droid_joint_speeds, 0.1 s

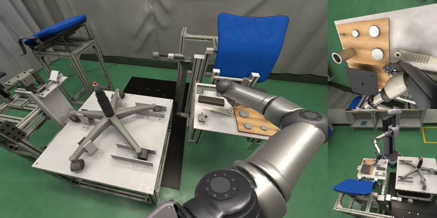R joints 47 99 115 88 49 77 101, 295 -682 102, -16 -98 -11, 1 11 -99, 81, tips 13 -11 103, 18 89 104, 3 89 105, -10 90 102. Torso joints 609. Base. Head -35 48. Camera 114 -48 580, 55 -38 -74, -57 -82 0

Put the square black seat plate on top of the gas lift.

[-0.05, -0.02, -0.16, -0.05, -0.06, -0.22, 0.19, 0.21, 0.000, 0.090, 0.000, 0.000, -0.110, 0.000, 0.000, -0.080, 0.000, 0.000, -0.090, 0.000, 0.000, 0.000, 0.000, 0.00, 0.00, 0.00]
